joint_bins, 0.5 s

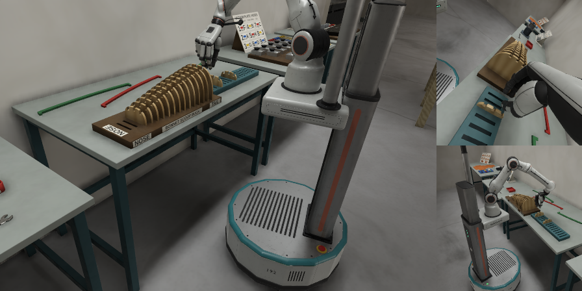R joints 32 30 98 13 83 -151, 543 -162 945, -1 -1 -100, 22 97 -1, 19, tips 21 46 177, 34 86 178, 9 87 178, -14 58 94, -30 55 85. Torso joints 553. Base. Camera -23 1271 1381, 28 -81 -51, -93 -36 6

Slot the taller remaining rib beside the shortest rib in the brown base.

137 143 125 130 122 119 35 128 128 128 128 128 128 128 128 128 128 128 128 128 128 128 128 128 128 128
